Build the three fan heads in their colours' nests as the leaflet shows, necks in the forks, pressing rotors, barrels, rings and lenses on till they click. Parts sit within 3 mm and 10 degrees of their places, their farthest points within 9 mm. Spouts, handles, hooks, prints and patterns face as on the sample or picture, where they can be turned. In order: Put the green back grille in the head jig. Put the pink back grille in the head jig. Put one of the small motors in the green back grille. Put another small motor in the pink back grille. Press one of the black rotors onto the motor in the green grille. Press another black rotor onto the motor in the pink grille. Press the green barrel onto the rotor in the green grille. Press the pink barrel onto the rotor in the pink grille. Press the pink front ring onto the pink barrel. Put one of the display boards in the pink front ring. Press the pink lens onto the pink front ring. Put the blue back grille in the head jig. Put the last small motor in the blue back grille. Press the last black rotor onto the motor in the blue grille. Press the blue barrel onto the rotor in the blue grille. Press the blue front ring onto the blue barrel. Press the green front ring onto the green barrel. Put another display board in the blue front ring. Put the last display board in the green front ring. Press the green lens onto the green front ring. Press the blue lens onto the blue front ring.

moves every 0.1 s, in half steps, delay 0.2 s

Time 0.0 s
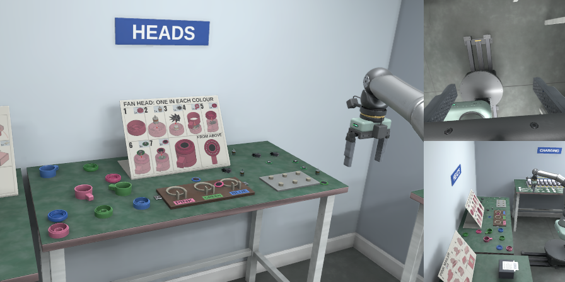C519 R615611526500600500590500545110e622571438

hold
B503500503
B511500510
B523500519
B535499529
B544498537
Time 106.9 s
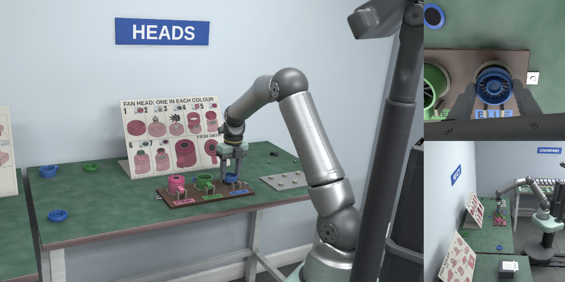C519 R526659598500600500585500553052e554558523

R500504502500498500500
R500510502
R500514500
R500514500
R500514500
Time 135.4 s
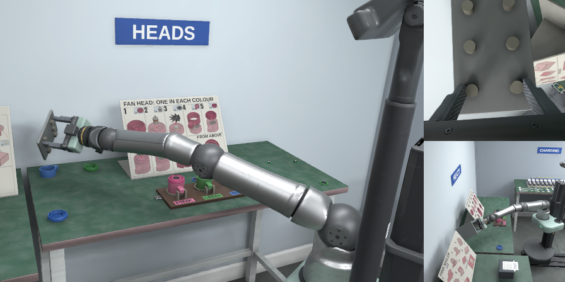C519 R371622583404503529482575436081e504614518

hold
hold
R500496500502500502500
hold
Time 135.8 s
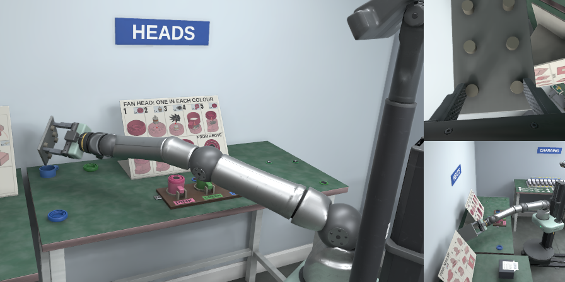C519 R371624582404503529483575436081e504614517

hold
R500508500500498500500
R500516500
R500520502
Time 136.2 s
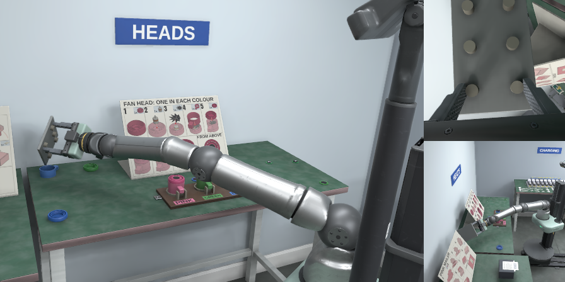C519 R371624582404502529482575437081e504614517

R500516500502500500500
R500516500
R500514498
R502506496500500498500
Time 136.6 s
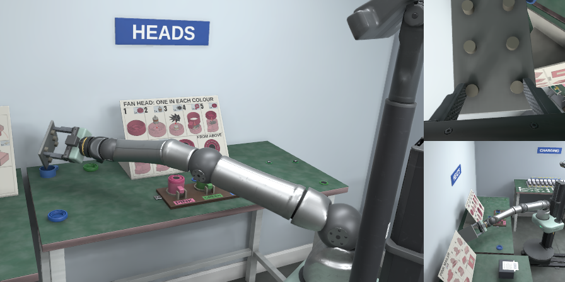C519 R371629582404503529483575436081e503616517

R504498494500498494500
R504494494502498492500
R502494494502498492500
R502496492502496492500
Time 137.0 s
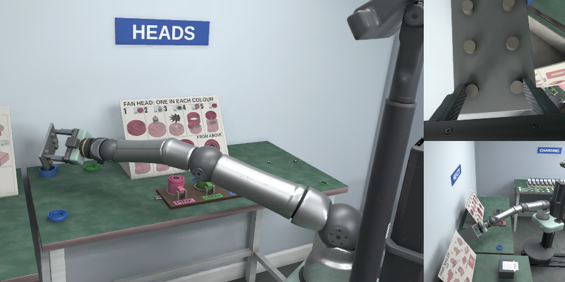C519 R372630581404507528487576436081e504613517

R504496494500498492500
R504496494500498492500
R502496490500496492500
R502496492500498492500
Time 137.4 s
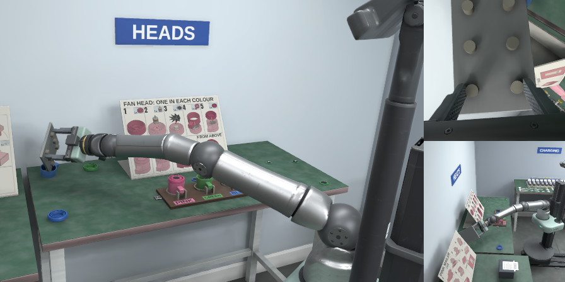C519 R373629579404514526494576436081e504610516

R504496492500498492500
R506494488502496490500
R509494482501494486500
R511494476501492482500
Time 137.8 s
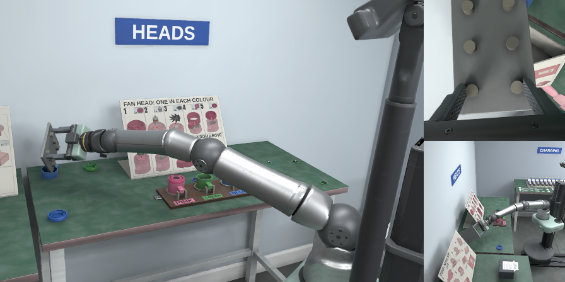C519 R373629578405520524500576435081e505608515

R515494475501492480500
R517496473501490480500
R519496471501490482500
R521498471501490482500
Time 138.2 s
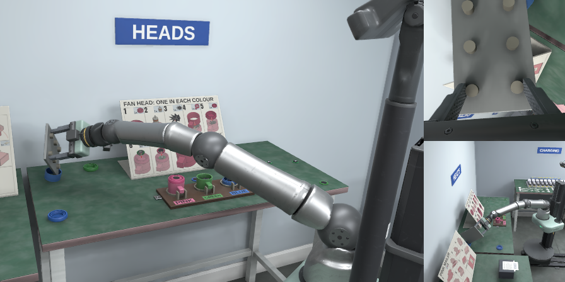C519 R376628573407533519514576436081e505602511

R519498469501488482500
R521500471503488482500
R523498471503486482500
R521498469503486484500
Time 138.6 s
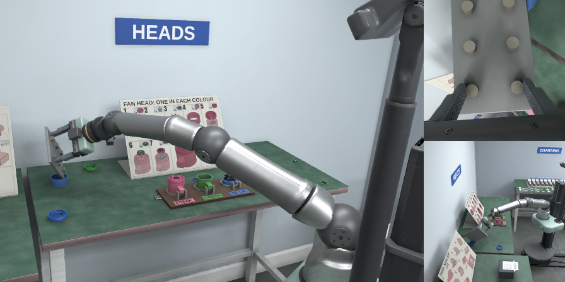C519 R381628565413548510533572439081e506596507

R521502471503486486500
R523502469505484486500
R523502471505484486500
R523502469505484486500
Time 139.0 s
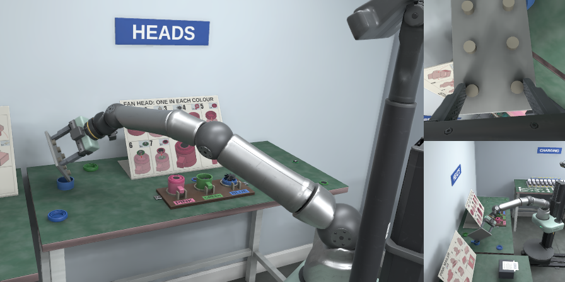C519 R386629559419558502548569446081e507592504

R525502469505482486500
R531502467506482488500
R535504465506482490500e509472476
R541502460506484490500e513464467
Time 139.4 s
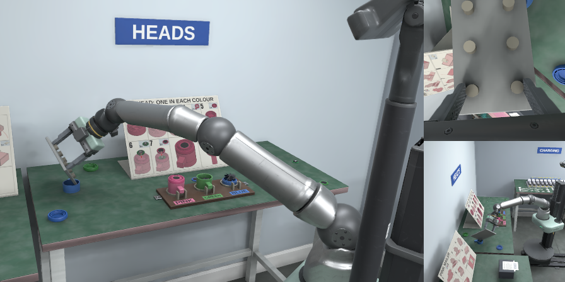C519 R391629553425566495560565454081e508589503

R543504462506486492500e519458467
R549502462502492496500
R551500462
R551498460500498500500
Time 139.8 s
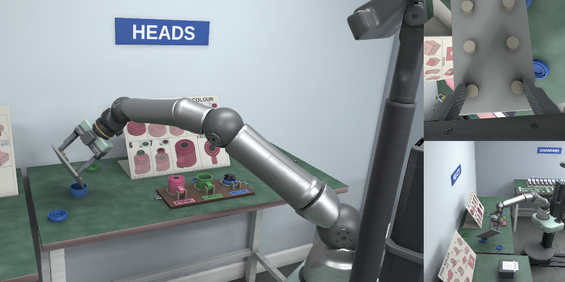C519 R400630544430571489569562464081e512581496

R547498466
R535498475
R523496483
R510484494
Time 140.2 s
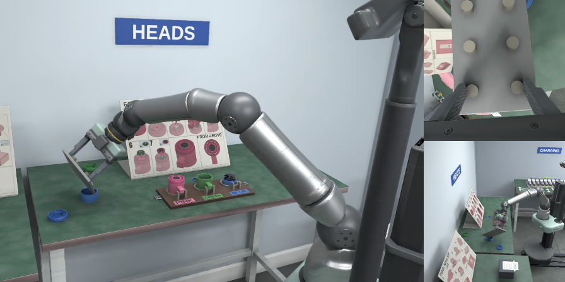C519 R411630536431571489570562464081e520570489

R502468498
R500466500
R500474500
hold
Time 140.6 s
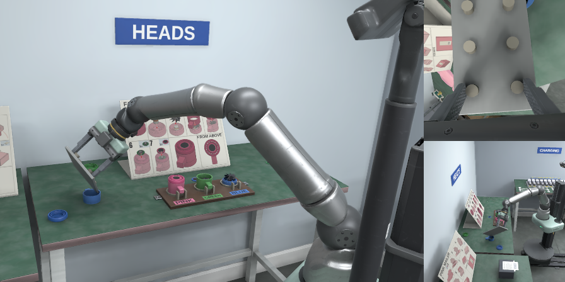C519 R413625535431571489570562464081e524566487

hold
R500498502
hold
R500494502
R496482510500502502500
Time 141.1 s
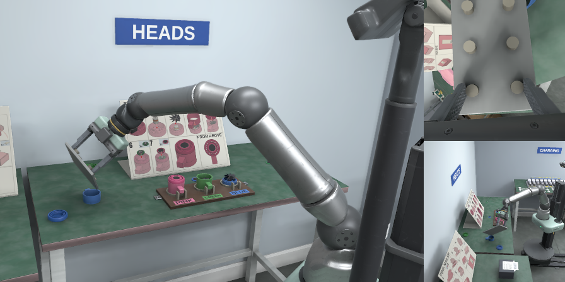C519 R413624535431571488570562464081e524566487

R493472528498506504500
R484474559496512510500e487516523
R475484583497520516500
R470494599497524518500
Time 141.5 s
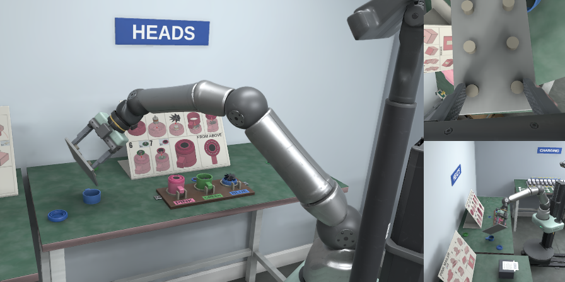C519 R412621538430570489568562462081e524566488

R470496601495524520500
R470500603495526520500
R472502603497526520500
R470502601497526520500
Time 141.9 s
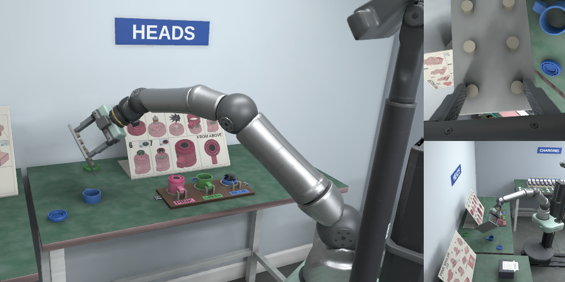C519 R405619561419559500551569448081e518575501

R470500603497528520500
R470502601499528518500
R472504597499526518500
R475510581501522516500
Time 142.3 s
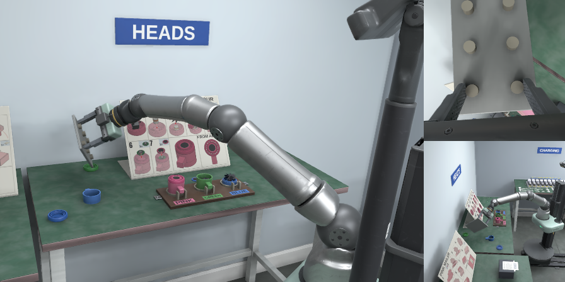C519 R399619580414549514532572439081e514584510

R482514563501516514500
R489516536500510508500
R497516516500506504500
R498506502
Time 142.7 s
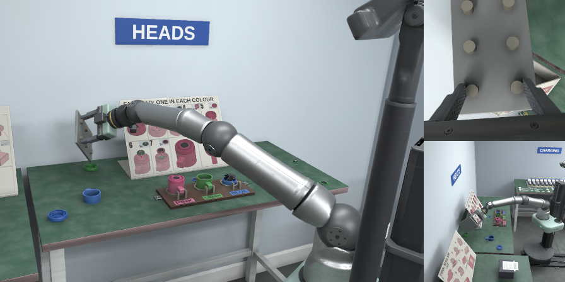C519 R394622598412540527513574434081e511598520

hold
R500498502502500500500
hold
R500500500
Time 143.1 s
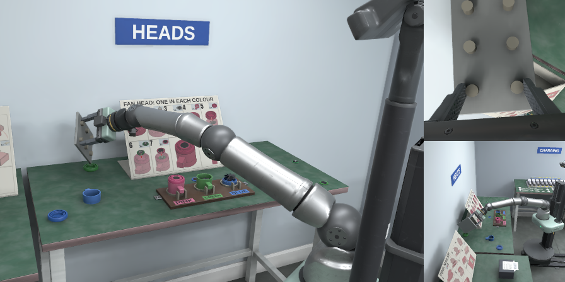C519 R393624600412538529511574434081e511600521

R500506500
R500510500e494504494
R500514500
R498514498
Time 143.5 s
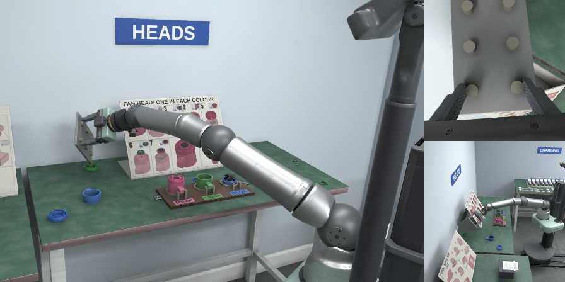C519 R393625600412538529511574434081e511600521

R500512500
R500510500
R502504494502498498500
R504500488502496494500
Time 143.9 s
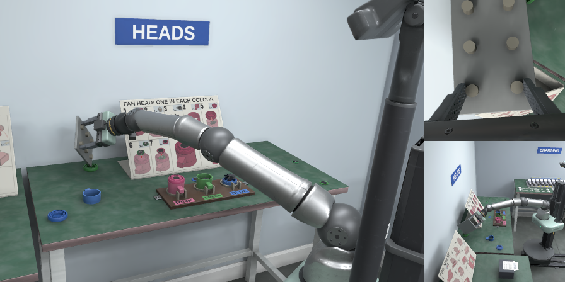C519 R393628600412539529511574434081e510601521

R505500484498496492500
R505500482498494492500
R507500476500492490500
R509502468499490486500
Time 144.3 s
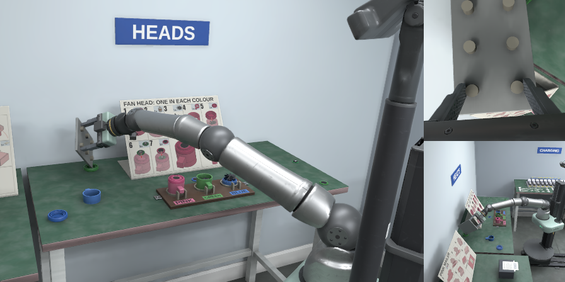C519 R394629598413542527516574435081e510599519

R511502462499488484500
R511502462499486484500
R513502461499484484500
R515504461501484484500
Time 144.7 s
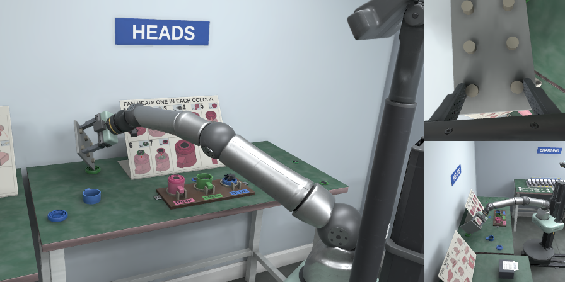C519 R396629592416550521527572436081e510596516

R514504459501484484500
R512504459501484486500
R515504463502484488500
R515504463502482488500
